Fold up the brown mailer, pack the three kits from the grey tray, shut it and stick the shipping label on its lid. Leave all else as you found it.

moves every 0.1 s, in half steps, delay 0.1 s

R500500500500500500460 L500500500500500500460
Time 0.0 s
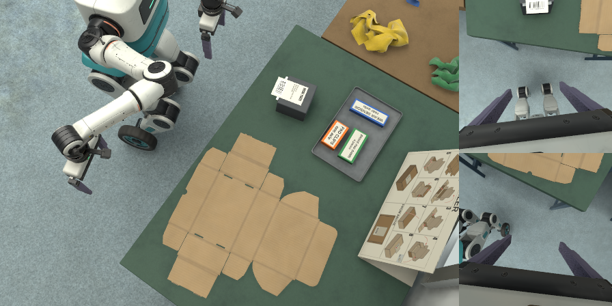C571 R399837349500600500469500405128e454782399 L489838466500600500469500405128e504780539

R489476471479494513460 L505514519496480518460
R474440425445484531460 L510532546492450549460
R470398399425478546500 L510538557488430567460
R471366396419476554500 L500530546488426571460
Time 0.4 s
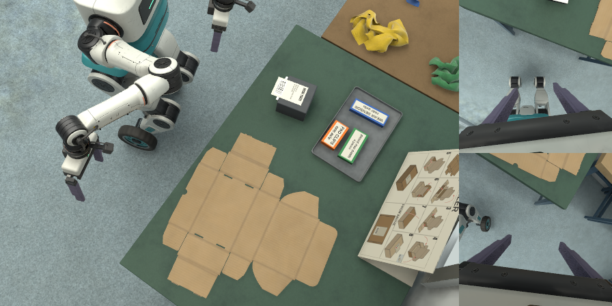C571 R396828338486595473478471407122e458783403 L490842472477597493494491401088e508787547

R477338403421478559460 L487514525491426570462
R489314416423482562460 L485500509494426569500e497562597
R502294440423486562500 L489484495495428570500
R516278463423490560500 L495470482497428571500
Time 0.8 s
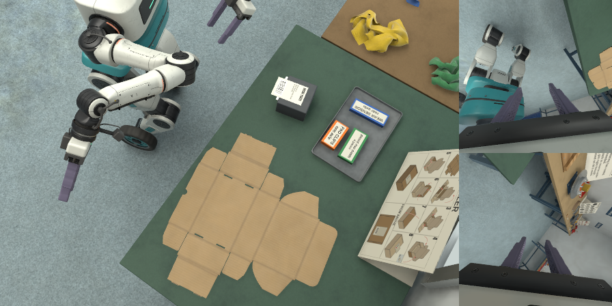C571 R392791319460552424516423439050e466793412 L488844477443573463553499415061e511804572

R529268493421494559500 L505456474500430574500
R543264521420498557500 L514446469502434575500
R558268552420502552500 L525440463503436578500
R568274580419504550500 L535434461504438580500
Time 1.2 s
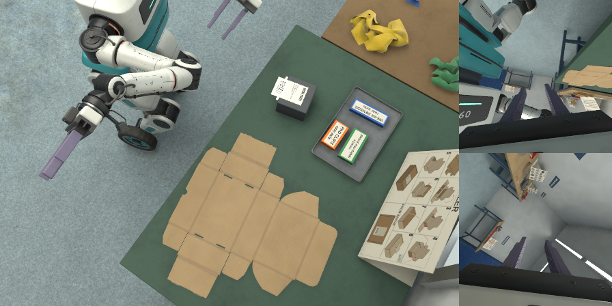C571 R401735321456475414558418494050e469807413 L491832470441534427578545457050e506816589

R577290608416504546500 L545432463504444585500e483512534
R586310634416504542500 L555430465503446587500
R594338655416502542500 L563434466504450589500
R600364670414502541500 L566438470504454591500
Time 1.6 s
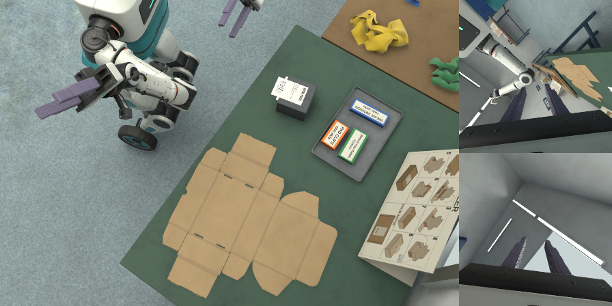C571 R417697345468424443578445530050e464815404 L501819463460508409551585485050e504817595

R604396681415502539500 L569446473504458591500
R606428691418500538500 L569456478503460593500
R609464694419498541500 L567466481502462595500
R611498691418498543500e408476431 L562478483502466595500
